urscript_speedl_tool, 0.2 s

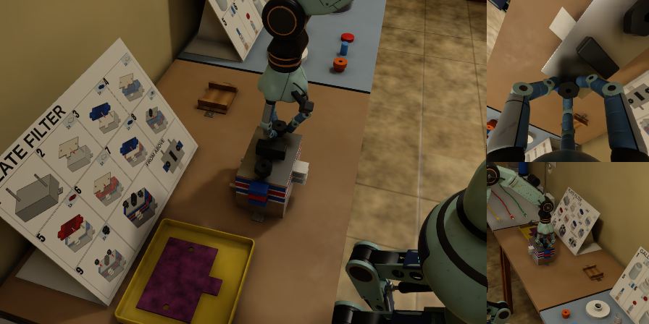R 76 579 664, 0 100 1, -99 0 11, 29, tips 0 -22 147, 21 11 146, -19 11 147. Camera 707, 0 72 69, 100 0 0

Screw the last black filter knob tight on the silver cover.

speedl(in_tool([0.000, -0.002, 0.000, -0.02, 0.02, 2.11]), a=5)
rq_move(230)
set_thumb([0.000, 0.009, -0.005])
set_index([-0.011, -0.005, -0.006])
set_middle([0.005, -0.006, -0.006])
